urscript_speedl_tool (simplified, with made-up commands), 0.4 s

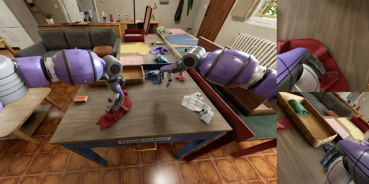R 154 359 444, 0 100 0, -50 0 87, 52, tips 15 13 124, 21 80 125, 4 81 125, -13 81 121. L -138 399 277, -45 69 -57, -43 -72 -54, 44, tips 15 -17 124, 21 -76 125, 4 -77 126, -12 -77 121. Base. Head -5 45. Camera 1267, 0 71 71, 100 0 0

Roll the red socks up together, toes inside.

right: speedl(in_tool([0.000, 0.000, 0.000, 0.00, 0.00, 0.00]), a=5)
right: rq_move(115)
right: set_thumb([0.000, 0.000, 0.000])
right: set_index([0.000, 0.000, 0.000])
right: set_middle([0.000, 0.000, 0.000])
right: set_ring([0.000, 0.000, 0.000])
left: speedl(in_tool([0.003, 0.033, -0.008, 0.61, 0.00, -0.01]), a=5)
left: rq_move(137)
left: set_thumb([0.000, 0.000, 0.000])
left: set_index([0.000, 0.000, 0.000])
left: set_middle([0.000, 0.000, 0.000])
left: set_ring([0.000, 0.000, 0.000])
set_base([0.000, 0.000, 0.000])
set_head([0.00, 0.00])
